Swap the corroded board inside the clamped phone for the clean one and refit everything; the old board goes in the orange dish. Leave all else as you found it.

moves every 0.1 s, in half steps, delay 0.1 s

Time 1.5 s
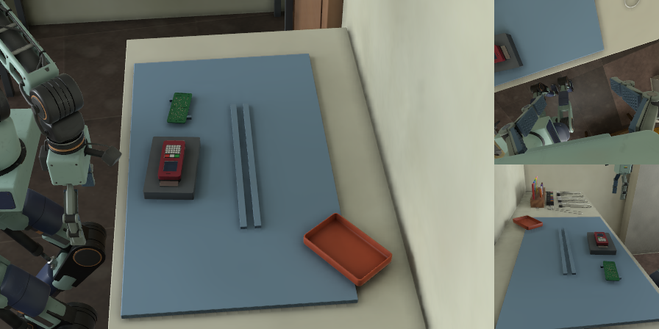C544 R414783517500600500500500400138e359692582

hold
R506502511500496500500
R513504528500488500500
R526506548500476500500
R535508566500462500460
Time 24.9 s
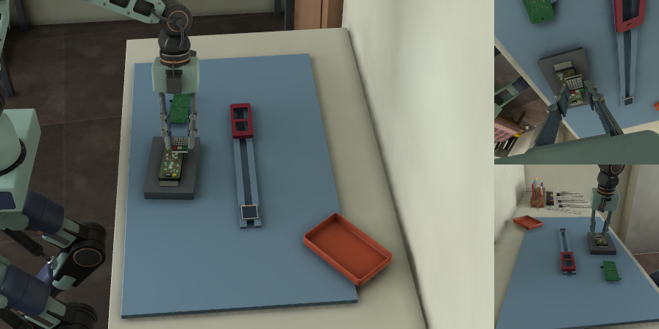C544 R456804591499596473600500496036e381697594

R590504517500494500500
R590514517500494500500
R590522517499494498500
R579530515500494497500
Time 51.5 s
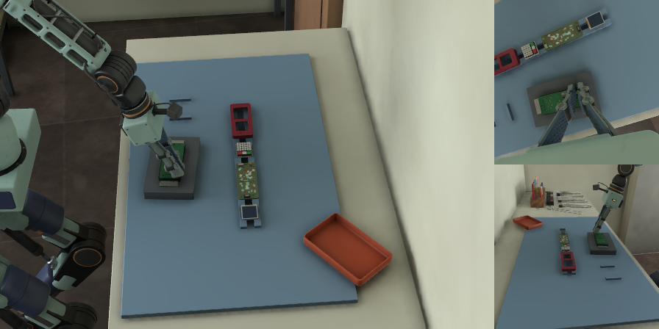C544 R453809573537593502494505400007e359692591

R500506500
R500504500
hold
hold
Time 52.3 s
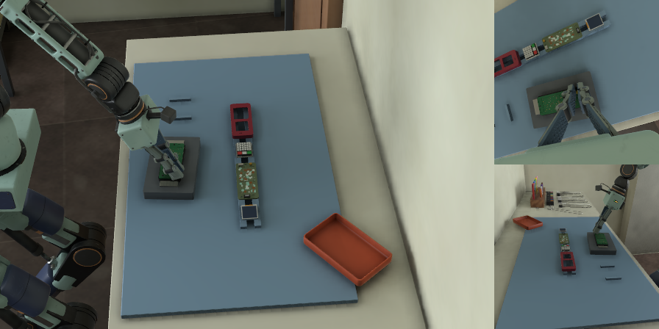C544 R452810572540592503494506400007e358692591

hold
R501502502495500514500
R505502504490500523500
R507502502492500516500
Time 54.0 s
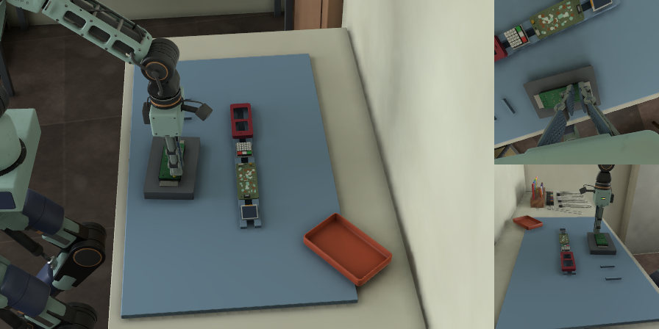C544 R453809575501600500494500400012e375696587

R500510500
R500510500
R500510500
hold
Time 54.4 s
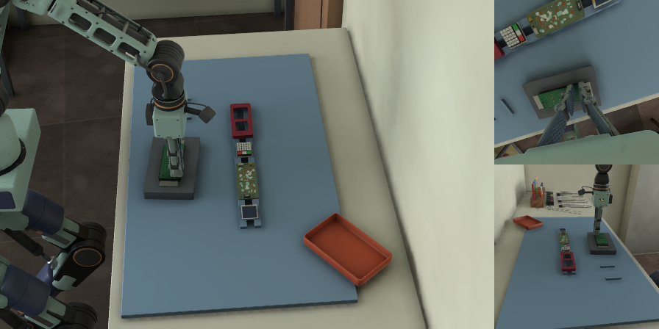C544 R453810575500600500494500400012e378697586

hold
R500506500
R500502500
R500494500
R503486500
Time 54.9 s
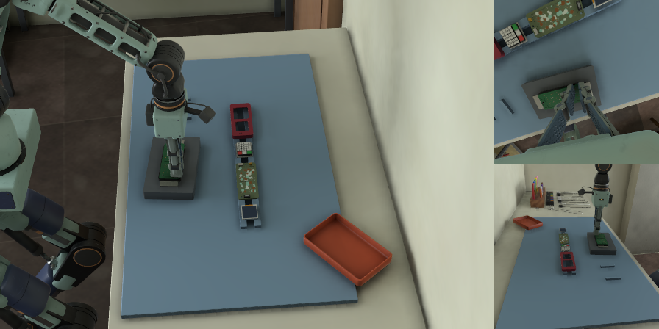C544 R453810575500600500494500400012e378697586

R522482493501498494500
R545484483500496490500
R571492474499496486500
R590498470500494483500
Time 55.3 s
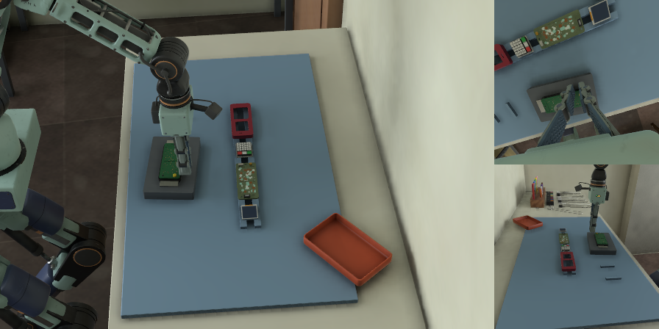C544 R460806572504600500496500400012e378697586

R599504465500494480500
R601508464500494480500
R595514466499492478500
R584522472500492480500
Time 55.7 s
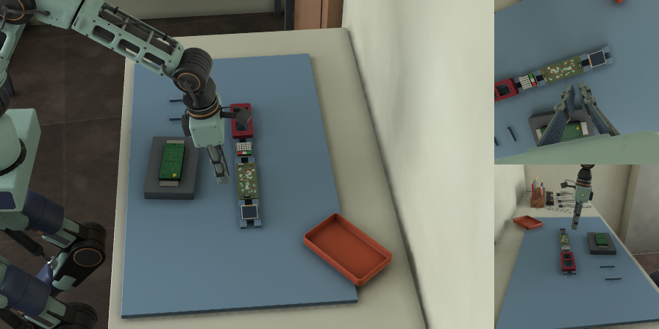C544 R481807565518598500500500400012e389702581

R559524478501494482500
R533524487499496486500
R513514498
R504506499499500496500
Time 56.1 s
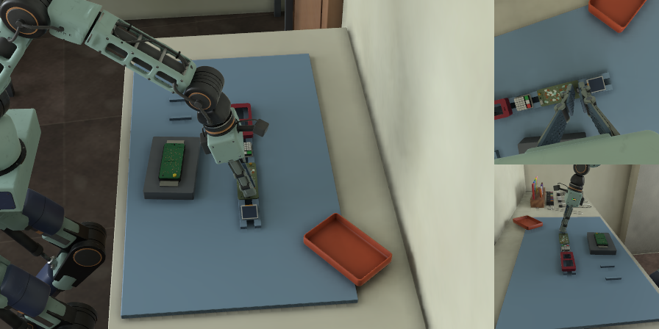C544 R492812561528596501505500400012e395707577

hold
hold
R498504501
R498510501
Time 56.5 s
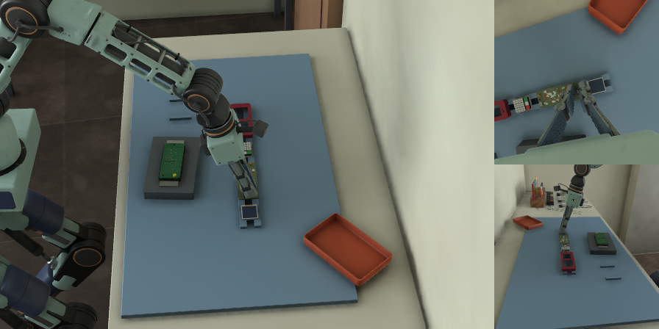C544 R492813561529596501505500400012e395707576

R500510500
R500508500
R500506500
R500506500
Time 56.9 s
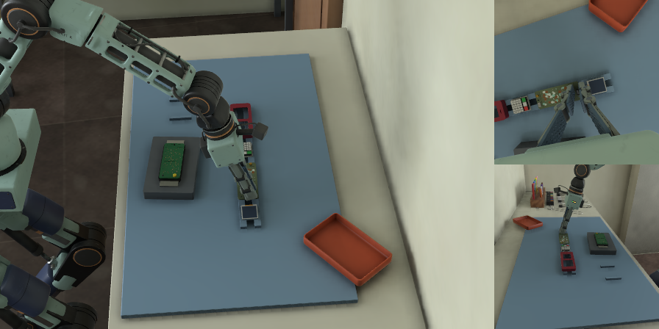C544 R492815561529596501505500400012e395707576

R500504500
hold
hold
R500500500500500500495
hold
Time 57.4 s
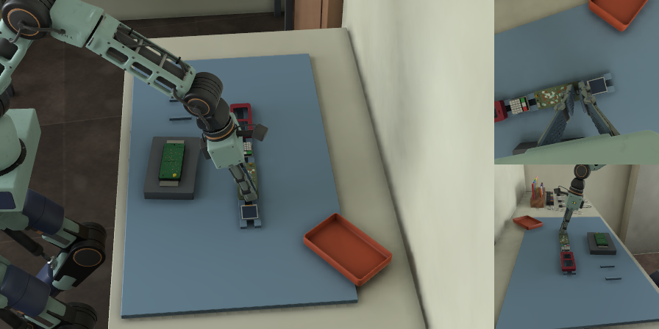C544 R492815561529596501505500400012e396707576

hold
hold
hold
R500500500500500500497
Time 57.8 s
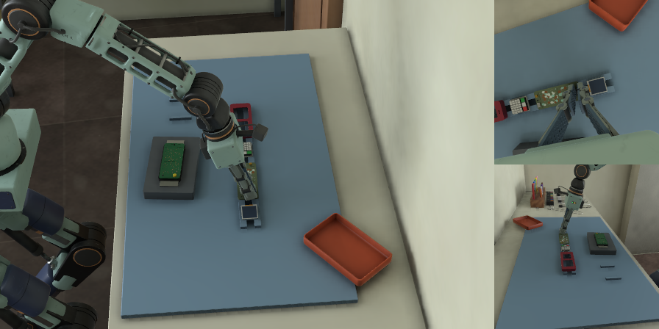C544 R492815561529596501505500400006e396707576

hold
hold
hold
R500498500
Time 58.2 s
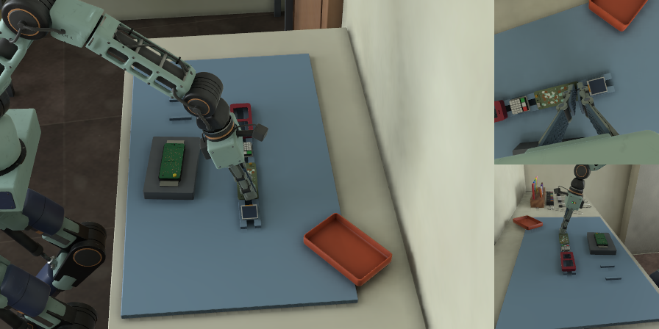C544 R492815561529596501505500400005e396707576

hold
R500498500
R500498500
hold
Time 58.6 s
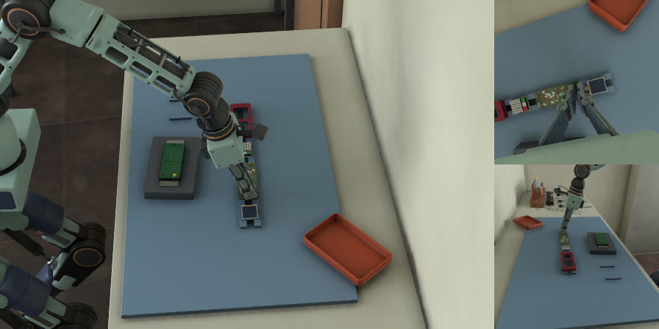C544 R492815561529596501505500400005e395707576

R500496500
hold
hold
hold
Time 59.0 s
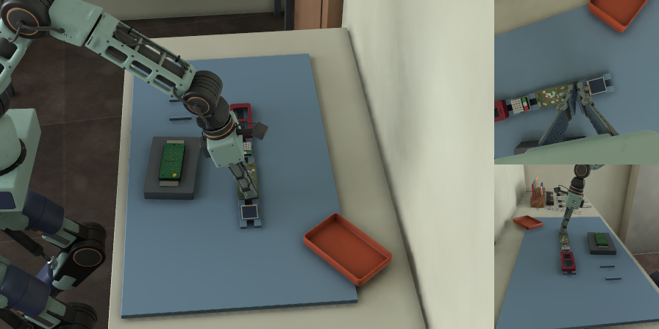C544 R492814561529596501505500400005e395707576

R500494500
R500488500
R500484500
R498482501
R490476503500502500500
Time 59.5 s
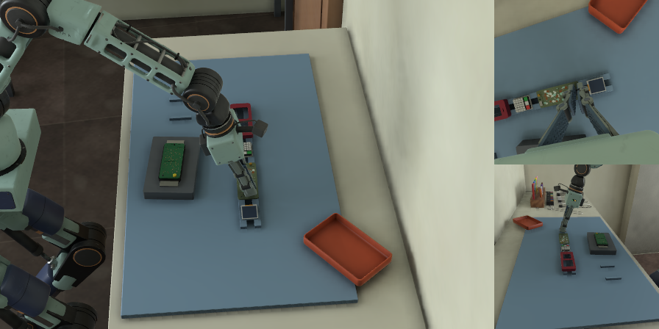C544 R492812561529596501505500400005e395707577

R476472505
R451474512500504500500
R432478519501506502500
R415482524501506502500
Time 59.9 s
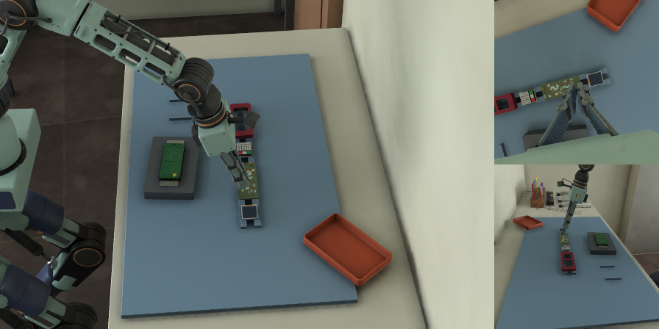C544 R486807562530596501503500400005e388702579

R408490524500506500500
R404496525500506500500
R406500526501506502500
R415506524501506502500
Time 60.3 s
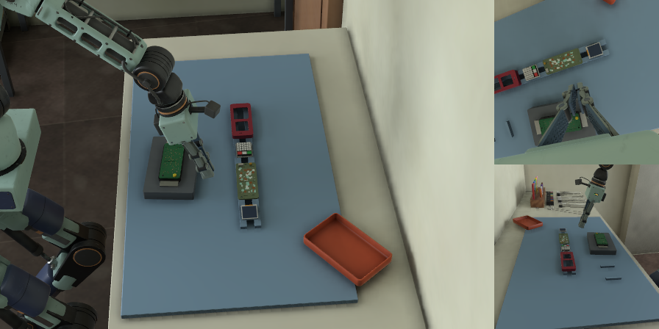C544 R467804568530595499498500400005e371695586

R424510519500504503500
R445514514500504503500
R467516510
R486510505
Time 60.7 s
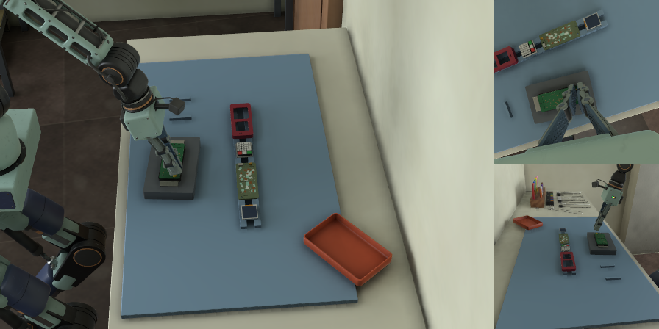C544 R451806572530595498494500400005e359692591

hold
R500500500
hold
R500502500502500499500
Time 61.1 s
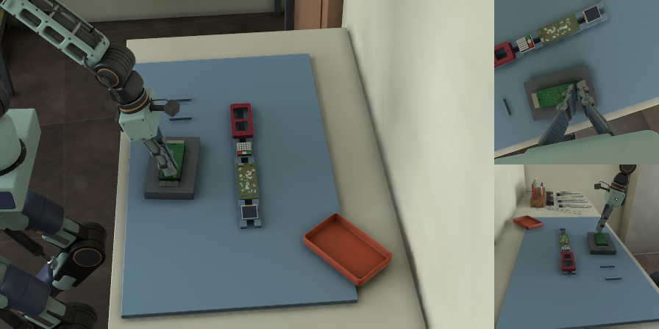C544 R449808573529596498494500400005e358692591

R498504501506500488500
R500506500510500480500
R499506498506500485500
R500506497502500493500
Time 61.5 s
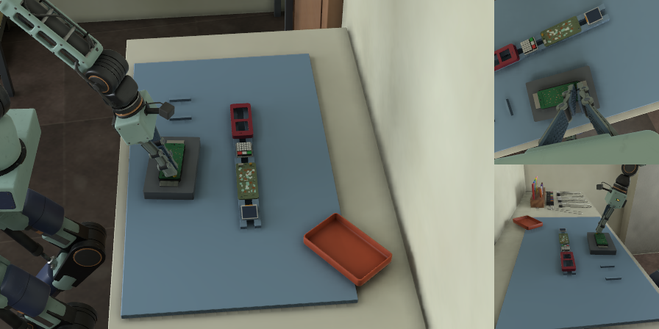C544 R449808573537593502494505400005e356691592

hold
R500502500
hold
R500504500
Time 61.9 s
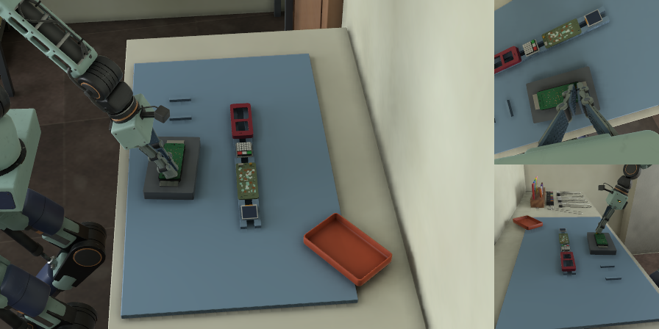C544 R449809573539592503494506400005e355691592

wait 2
R496502498
R492502496
R495502496
hold
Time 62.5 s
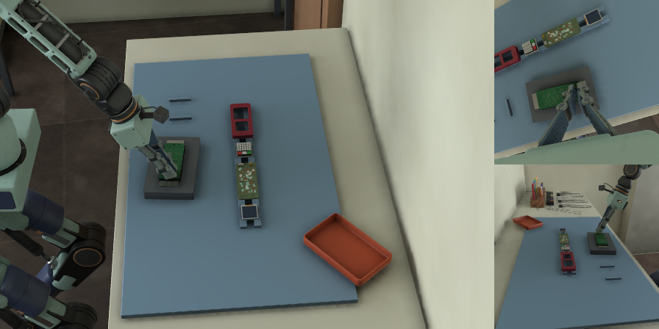C544 R448809572540592503494506400005e355691592

hold
R501502502495500514500
R505502504490500523500
R504502502490500517500
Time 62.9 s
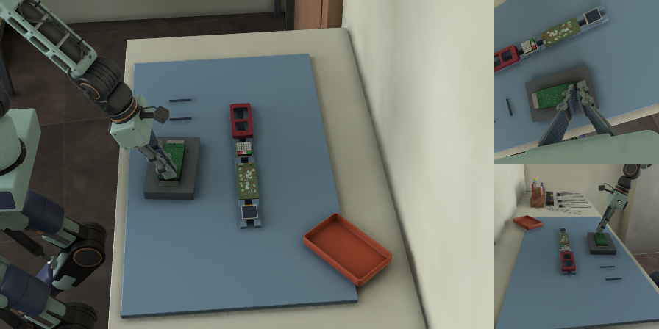C544 R449810572536593502494505400005e356691592

R503500500496500505506
R500500500
hold
hold
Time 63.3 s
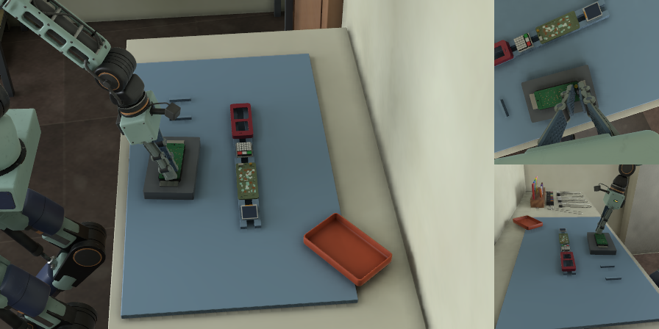C544 R449810573529596498494500400012e359692591

R500498500
R500494500
R500490500500500503500
R498492507502500519500
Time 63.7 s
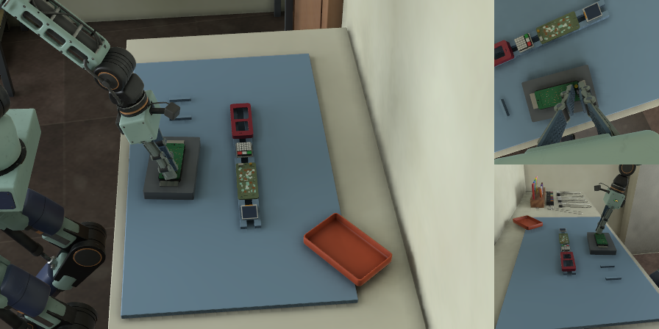C544 R449809573529596498494500400012e359692591

R494500512504500535500
R494504512502500539500
R493504510501502534500
R495506506500502520500
